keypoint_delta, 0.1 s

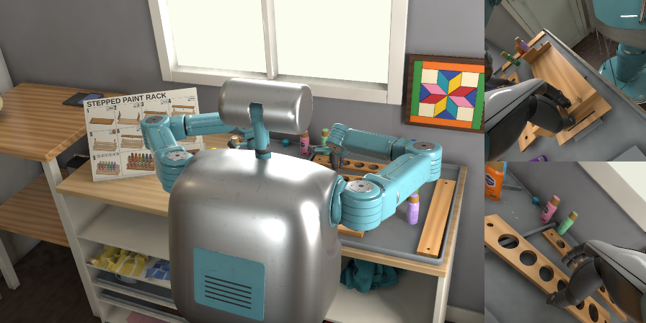R 221 1025 1539, -3 100 2, 28 -1 96, 69, tips 15 5 124, 24 88 125, 6 89 125. L -35 1002 1461, -29 96 3, -88 -28 39, 7, tips 15 -36 124, 24 -58 126, 7 -58 125. Base. Camera 1082, -5 53 85, 100 10 0

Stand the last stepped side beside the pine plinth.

R500500500499500496501500504t500499500i500500500m500500500 L499504500508502497495498504t501490497i499505498m499505498 B500500500
